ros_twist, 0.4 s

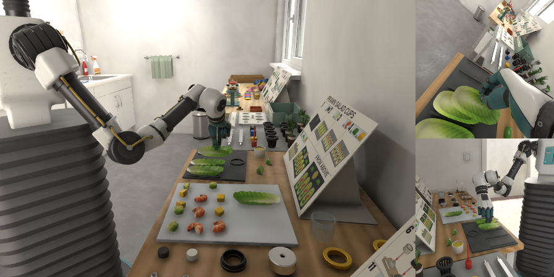R 531 -267 75, 0 0 -100, 78 62 0, 0, tips 15 42 124, 24 54 125, 6 54 125, -10 42 56, -22 42 51. Base. Camera -96 -1010 434, 59 74 -32, 78 -62 -2

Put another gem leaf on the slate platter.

twist: {linear: {x: 0.000, y: 0.003, z: 0.001}, angular: {x: 0.00, y: 0.00, z: 0.00}}
gripper: {position: 0.000}
thumb: {thumb_x: 0.000, thumb_y: 0.000, thumb_z: 0.000}
index: {index_x: 0.000, index_y: 0.000, index_z: 0.000}
middle: {middle_x: 0.000, middle_y: 0.000, middle_z: 0.000}
ring: {ring_x: 0.000, ring_y: 0.000, ring_z: 0.000}
little: {little_x: 0.000, little_y: 0.000, little_z: 0.000}
cmd_vel: {linear: {x: 0.044, y: 0.110}, angular: {z: 0.080}}
